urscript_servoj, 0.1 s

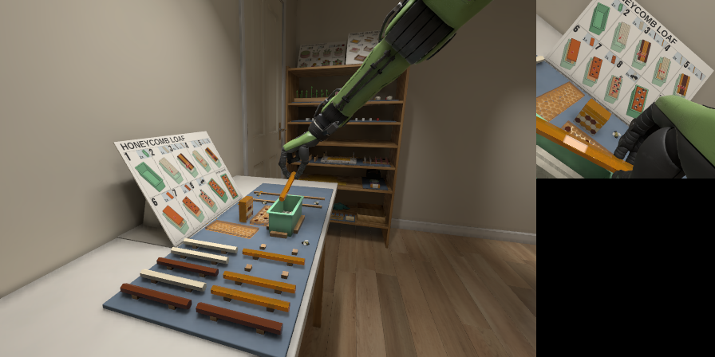R joints -42 64 20 39 91, 59 -800 149, 3 -10 -99, 76 -64 9, 10, tips 15 34 124, 23 59 125, 6 58 125, -10 43 56. Torso joints 878. Base. Camera 422 -135 330, -38 -89 -25, -92 39 -1
servoj([-0.7335, 1.1192, 0.3511, 0.6735, 1.5911])
rq_move(230)
set_thumb([0.015, 0.034, 0.124])
set_index([0.023, 0.059, 0.125])
set_middle([0.006, 0.058, 0.125])
set_ring([-0.010, 0.043, 0.056])
set_torso([0.878])
set_base([0.000, 0.000, 0.0000])

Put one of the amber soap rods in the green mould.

servoj([-0.7153, 1.0974, 0.4024, 0.5856, 1.5264])
rq_move(255)
set_thumb([0.016, 0.046, 0.120])
set_index([0.023, 0.054, 0.123])
set_middle([0.005, 0.052, 0.123])
set_base([0.000, 0.000, 0.0005])
